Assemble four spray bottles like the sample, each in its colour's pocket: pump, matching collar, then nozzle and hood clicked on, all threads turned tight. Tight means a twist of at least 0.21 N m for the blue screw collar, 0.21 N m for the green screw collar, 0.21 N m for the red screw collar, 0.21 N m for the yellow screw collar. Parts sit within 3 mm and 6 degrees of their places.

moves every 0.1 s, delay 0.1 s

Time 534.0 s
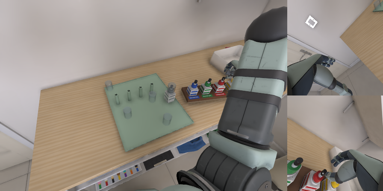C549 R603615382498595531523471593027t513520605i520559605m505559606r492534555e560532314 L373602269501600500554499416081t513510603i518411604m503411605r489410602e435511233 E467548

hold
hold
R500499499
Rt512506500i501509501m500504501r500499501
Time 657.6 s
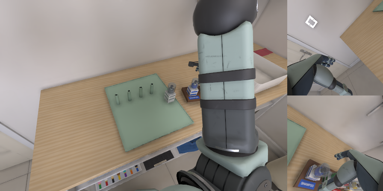C549 R565613377500600499522501598081t513490603i520588605m505589605r492533556e528522308 L373602269501600500554499416081t513510603i518411604m503411605r489410602e435511233 E467548

R498511500t500512501i500493500m500493500
R498517500t500514501i500491500m500490500
R499520499t499507500i500492499m500489500
R500519499i500501499m500499500
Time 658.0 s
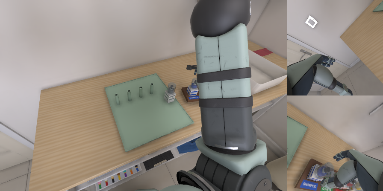C549 R564619377500600499522501598066t513502604i520579606m505581605r492533556e529524310 L373602269501600500554499416081t513510603i518411604m503411605r489410602e435511233 E467548

R500514499t500508500i500499500m500497500r500500499
R500507499t500502500i500498500r500501500
Ri500495500m500495500
Rt500502500i500498500m500498500
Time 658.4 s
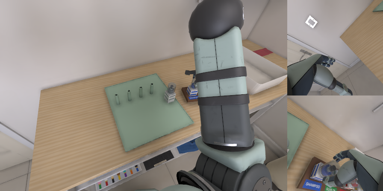C549 R564624377500600499522501597058t513507604i520576605m505577605r492534555e529527313 L373602269501600500554499416081t513510603i518411604m503411605r489410602e435511233 E467548

Rt500499500i500498500m500497500
Rt500502500i500498500r500499500
Rt500504500i500494500m500495500
Rt500505500m500495500
Rt500505500i500494500m500495500
Rt500504500i500495500m500495500
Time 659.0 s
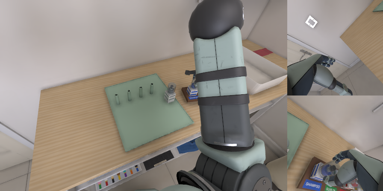C549 R564624377500600499522501598049t513510604i520570605m505571605r492533556e529527313 L373602269501600500554499416081t513510603i518411604m503411605r489410602e435511233 E467548

Rt500504500i500495500m500495500
Rt500504500i500495500m500495500
Rt500504500i500495500m500495500
Rt500499500i501500500m500495500
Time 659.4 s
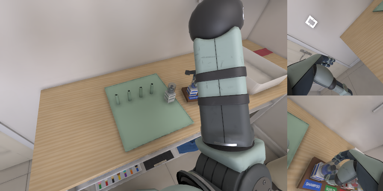C549 R564624377500600499522501598039t513514604i520564605m505565605r492533556e529527313 L373602269501600500554499416081t513510603i518411604m503411605r489410602e435511233 E467548

Rt500501500i500499500m501500500
Rt500507499i500497499m500498499r500500499
Rt501515497i499494499m500496498r500500497
Rt501513498
R500499498t501513498i499493499m500494499
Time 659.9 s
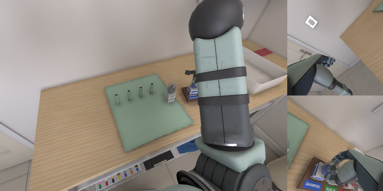C549 R564624377500600499522501598036t513515604i520563605m505563605r492533555e529527313 L373602269501600500554499416081t513510603i518411604m503411605r489410602e435511233 E467548

Rm500493499r500500498
Rr500500498
Rt501513498r500500498
Rr500500498
Rt501514497i499493499r500500498
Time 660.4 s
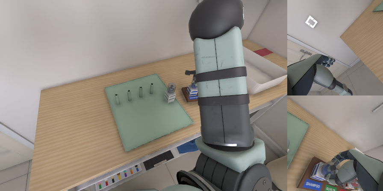C549 R564624377500600499522501598035t513515604i520563605m505563605r492533551e529527313 L373602269501600500554499416081t513510603i518411604m503411605r489410602e435511233 E467548

Rm500493498r500500498
R500498499t501515497i499492499r500501498
R500496498
Rt501515497
R500496499
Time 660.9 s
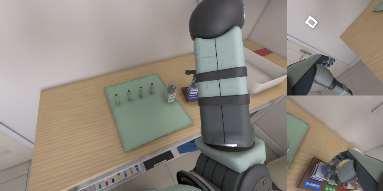C549 R564624377500600499522501598035t513516604i520563605m505563605r492534548e529527313 L373602269501600500554499416081t513510603i518411604m503411605r489410602e435511233 E467548

R500497499t501516497m500492498r500501499
hold
Rt501517497i499491499
Ri499491498r500501499
hold
R500501499
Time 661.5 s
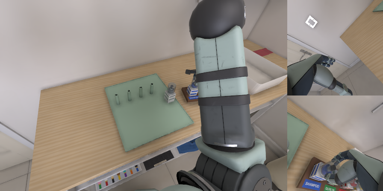C549 R564623377500600499522501598035t513516605i520563606m505563605r492536547e529526313 L373602269501600500554499416081t513510603i518411604m503411605r489410602e435511233 E467548

R500503499e496505504
hold
R499500499
hold
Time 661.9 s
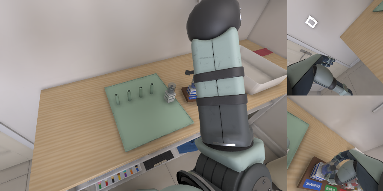C549 R564624377500600499522501598034t513516605i520562605m505563605r492536546e528527314 L373602269501600500554499416081t513510603i518411604m503411605r489410602e435511233 E467548

R500499498
hold
hold
R500499499500501500500t500509499i500496500m500496499
Rt500499500i500499500m500499500
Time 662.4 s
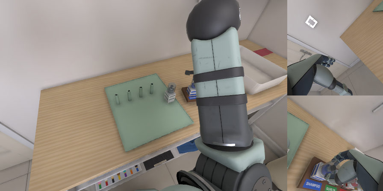C549 R564624377500600499522501598034t513516605i520562605m505563605r492536546e528527314 L373602269501600500554499416081t513510603i518411604m503411605r489410602e435511233 E467548

Ri500501500m500501500
hold
Rt501500500i500501500m500501500
R500498498t500499500i500501500m500501500
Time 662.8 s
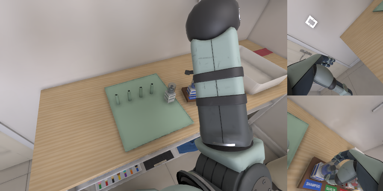C549 R564624377500600499523501597038t512513605i520564605m505564605r492536546e528527314 L373602269501600500554499416081t513510603i518411604m503411605r489410602e435511233 E467548

R500491498t500495500i500505500m500505500
R501483499t500492500i500509500m500509500r500499504
R506475499t500492500i500509500r500498506
R513471500t500495500i500505500r500498506
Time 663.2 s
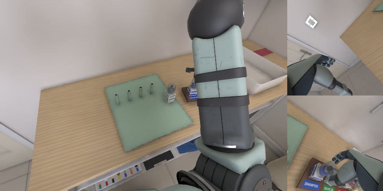C549 R564620377500600499523501597050t513508605i520570605m505571605r492535548e528526312 L373602269501600500554499416081t513510603i518411604m503411605r489410602e435511233 E467548

R524478502r500499505
R535490505
R539503506r500500502
R535511506
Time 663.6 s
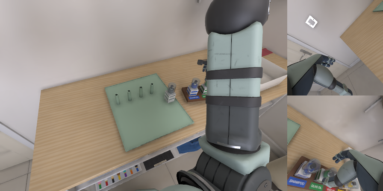C549 R576612379500600499523501597056t513505605i520573605m505573605r492534554e535523310 L373602269501600500553499416081t513510603i518411604m503411605r489410602e435511233 E467548

R522518503500499500500r500500501
R508521500
R500519499
R499516499
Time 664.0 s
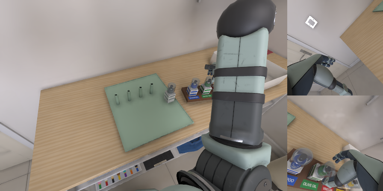C549 R584621380500600499522501598056t512504605i520573605m505573605r492534555e544528315 L373602269501600500553499416081t513510603i518411604m503411605r489410602e435511233 E467548

R500509499
hold
R500499498
hold
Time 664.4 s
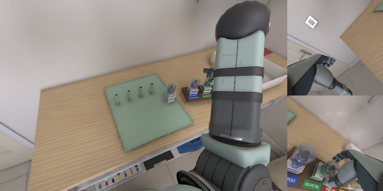C549 R584624380500600499522501598056t512504605i520573605m505573605r492534555e545530317 L373602269501600500554499416081t513510603i518411604m503411605r489410602e435511233 E467548

Ri500499500m500498500
Rt500504500i500495500m500495500
hold
Ri500495500m500495500
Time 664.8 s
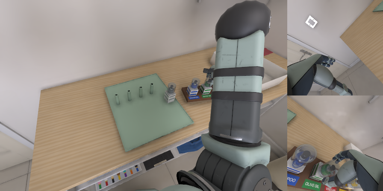C549 R584624380500600499522501598052t513506605i520571605m505570605r492534555e545530317 L373602269501600500554499416081t513510603i518411604m503411605r489410602e435511233 E467548

Rt500504500i500495500m500495500
Ri500495500m500495500
Rt500504500i500495500m500495500
Rt500504500i500495500m500495500
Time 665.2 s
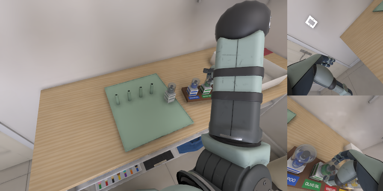C549 R584624380500600499522501598042t513510605i520565605m505565605r492534555e545530317 L373602269501600500554499416081t513510603i518411604m503411605r489410602e435511233 E467548

Rt500504500i500494500m500495500
Rt500501500i500497500m500495500
Rt500504499m500498499
Rt501511498i499496499m500496498r500500498
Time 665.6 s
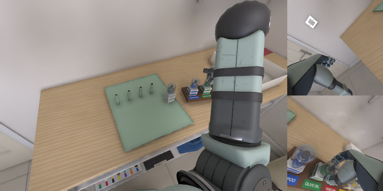C549 R584624380500600499522501598037t513511605i520561606m505560606r492534555e545530317 L373602269501600500554499416081t513510603i518411604m503411605r489410602e435511233 E467548

Rt501518497i499493498m500494497
Rt501518497i499491498m500493498r500500497
Rt501518497i499490498m500491498
R499498498r500500498
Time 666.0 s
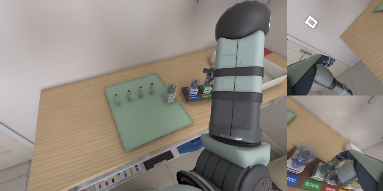C549 R584624380500600499522501598034t513514604i520561605m505560605r492534553e545530317 L373602269501600500554499416081t513510603i518411604m503411605r489410602e435511233 E467548

R498498498r500500498
Rr500500498
hold
Rr500500498
hold
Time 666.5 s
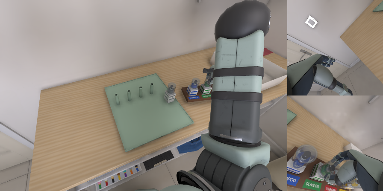C549 R583624380500600499522501597034t512513604i521561605m505560605r492534550e544530316 L373602269501600500554499416081t513510603i518411604m503411605r489410602e435511233 E467548

hold
Rr500501498
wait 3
R499497498r500501499
hold
R499496498
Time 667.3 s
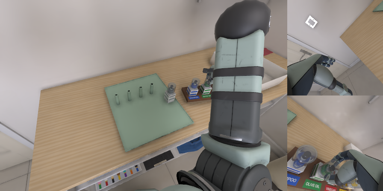C549 R583624380500600499522501597034t512513604i521561605m505560605r492535547e544530316 L373602269501600500554499416081t513510603i518411604m503411605r489410602e435511233 E467548

R500496499
hold
R500498498
hold
hold
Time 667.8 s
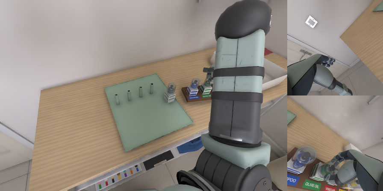C549 R583623380500600499522501597034t513513604i521561605m505560605r492536546e544530316 L373602269501600500554499416081t513510603i518411604m503411605r489410602e435511233 E467548

R500501500
R501503500
R501502499499500500500
R500500499
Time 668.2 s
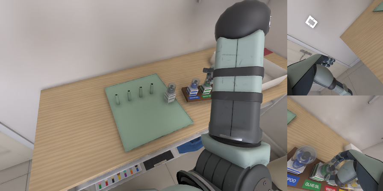C549 R584624380500600499522501597034t512513604i521560605m505560605r492536546e545530317 L373602269501600500554499416081t513510603i518411604m503411605r489410602e435511233 E467548

hold
Rt502519496
Rt502514498i499493499m500494498
Rt501505500i500498500m500498500
R499499499500501500500t500499500i500501500m500501500
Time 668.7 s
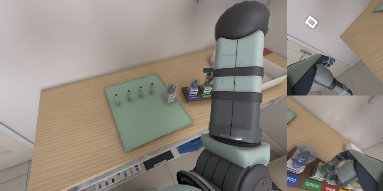C549 R584624380500600498522502597034t513513604i521561605m505560605r492536546e545530317 L373602269501600500554499416081t513510603i518411604m503411605r489410602e435511233 E467548

hold
Ri500501500m500501500
R500499498t500499500i500501500m500501500
R500497498t500497500i500503500m500503500
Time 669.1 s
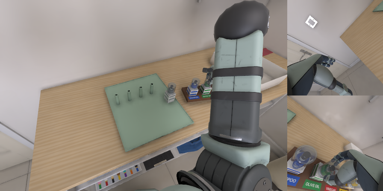C549 R583624380500600498523502597038t513511605i521562606m505561606r492536546e544530317 L373602269501600500554499416081t513510603i518411604m503411605r489410602e435511233 E467548

R500491498t500494500i500507500m500509500r500499503
R501483499501499500500t500492500i499510500m500512500r500498505
R505475499t500495500i499509500r500498507
R511471499t500498500
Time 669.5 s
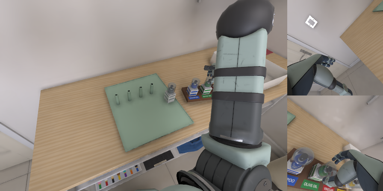C549 R584620380500600499522501597053t513505605i520570606m505571606r492534550e544529315 L373602269501600500553499416081t513510603i518411604m503411605r489410602e435511233 E467548

R523478501t500501500r500500504
R534490504
R539502505
R535511504
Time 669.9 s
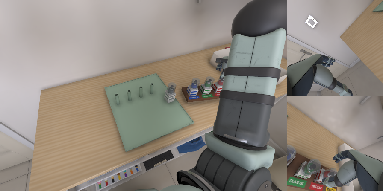C549 R595612382500600499522501598057t512505605i520574606m505574606r492534555e551527313 L373602269501600500554499416081t513510603i518411604m503411605r489410602e435511233 E467548

R521517502
R507520500
R499519499
R499516498
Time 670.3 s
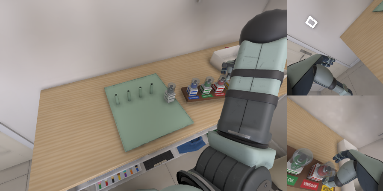C549 R602620383500600499522501598056t512505605i520574606m505574606r492534555e559534315 L373602269501600500554499416081t513510603i518411604m503411605r489410602e434511233 E467548

R500509499
hold
hold
R499498498
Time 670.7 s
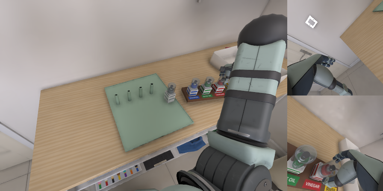C549 R603624383500600499522501597056t512505605i520574606m505574606r492534555e560536317 L373602269501600500554499416081t513510603i518411604m503411605r489410602e435511233 E467548

Rt500501500m500498500
Rt500504500i500496500m500495500
hold
Rt500504500m500495500
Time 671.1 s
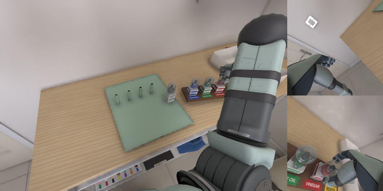C549 R603624383500600499522501597052t513507605i520572606m505571606r492534555e560536317 L373602269501600500554499416081t513510603i518411604m503411605r489410602e435511233 E467548

Rt500504500i500496500m500495500
Rt500504500i500496500m500495500
Rt500504500i500496500m500494500
Rt500504500i500495500m500494500
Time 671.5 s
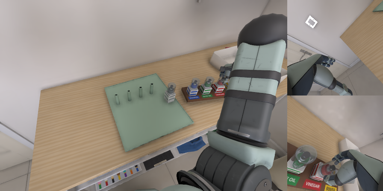C549 R603624383500600499522501597042t513511605i520567606m505565606r492534555e560536317 L373602269501600500554499416081t513510603i518411604m503411605r489410602e435511233 E467548

Rt500504500i500495500m500494500
Rt500499500i500494500m500499500
Ri500494500m500500499
Rt500501500i500499500m500498499
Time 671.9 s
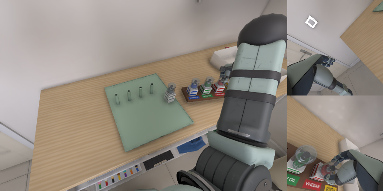C549 R603624383500600499522501597038t513512605i520562606m505562606r492534555e560536317 L373602269501600500554499416081t513510603i518411604m503411605r489410602e435511233 E467548

Rt500509499i500497499m500495499
Rt501516497i499495498m500492498r500500498
Rt501517497i499493498m500492498
Rt501517497i499492498m500491497r500500497
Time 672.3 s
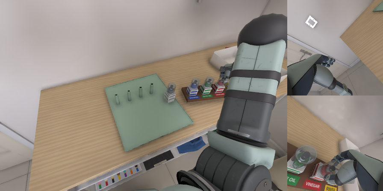C549 R603624383500600499522501597035t513514604i520561605m505561605r492534554e560536317 L373602269501600500554499416081t513510603i518411604m503411605r489410602e435511233 E467548

hold
Rm500490497r500500498
Rt501517497r500500498
Rr500500498
Rt501518496r500500498
Ri499491498r500500498
R499498498
R499497498
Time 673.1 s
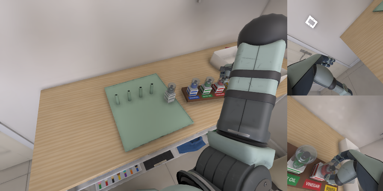C549 R603624383500600499522501597034t513514604i520561605m506560605r492534549e560536317 L373602269501600500554499416081t513510603i518411604m503411605r489410602e435511233 E467548

R500496499m499490497r500501499
R500496499
hold
hold
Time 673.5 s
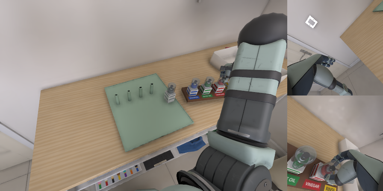C549 R603623383500600499522501597034t513514604i520561605m505560605r492535548e560535317 L373602269501600500554499416081t513510603i518411604m503411605r489410602e435511233 E467548

Rr500501499
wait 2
R500500498
R500502498
R499502498
hold
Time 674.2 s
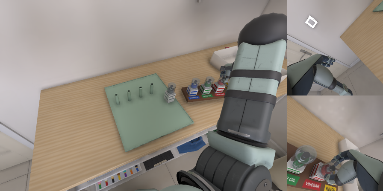C549 R603624383500600499522501597034t513514604i520561605m505560605r492536547e560536317 L373602269501600500554499416081t513510603i518411604m503411605r489410602e435511233 E467548

hold
hold
R500499499t500509499i500496500m500495499
R500499499500501500500t501500500i500499500m500499500
Rt500499500i500501500m500501500
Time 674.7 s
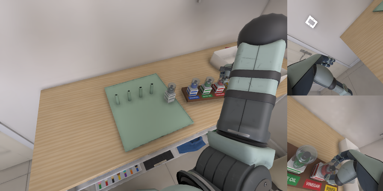C549 R602624383500600499522501597034t513514604i520561605m505560605r492536547e560536317 L373602269501600500554499416081t513510603i518411604m503411605r489410602e435511233 E467548

hold
Rt500500499i500501500m500501500
R500498498t500499500i500501500m500501500
R500491498t500495500i500506500m500505500
R501483498500499500500t500493500i500509500m500511499r500499504
